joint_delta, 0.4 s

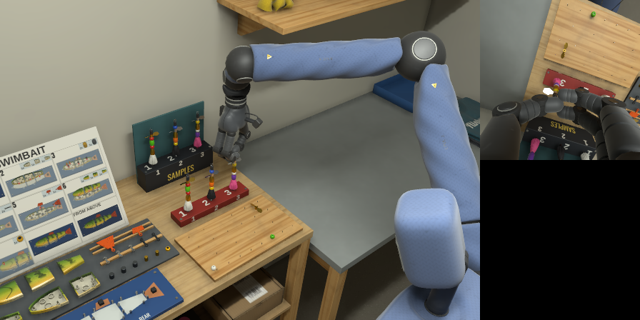R joints 138 15 -125 88 -73 46 45, 797 -61 1044, 0 0 -100, -35 94 0, 0, tips 0 -6 155, 15 6 159, -15 6 159. Torso joints 441. Base. Camera -211 671 1937, 65 -49 -59, -57 -82 5

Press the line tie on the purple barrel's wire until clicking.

R491505501506505490505501t500509494i500491494m500491494 B500500500
